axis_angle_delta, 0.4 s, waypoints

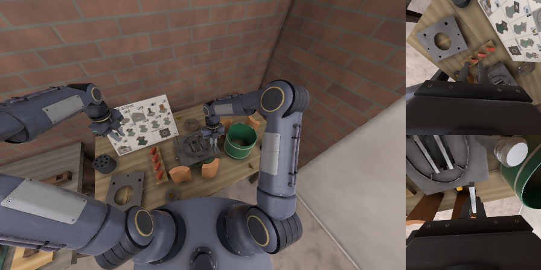R 448 -88 959, -26 -5 -97, 20 -98 0, 10. L 424 345 1105, 0 1 -100, 92 -40 0, 19. Base. Camera 45 -4 1593, 60 -4 -80, -6 -100 0

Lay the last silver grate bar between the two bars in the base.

right position: 6.3 8.8 -0.5; rotation: -0.01 -0.01 1.00 7.2; gripper: 0.0
left position: 0.0 0.0 0.0
base: 0.0 0.0 0.0
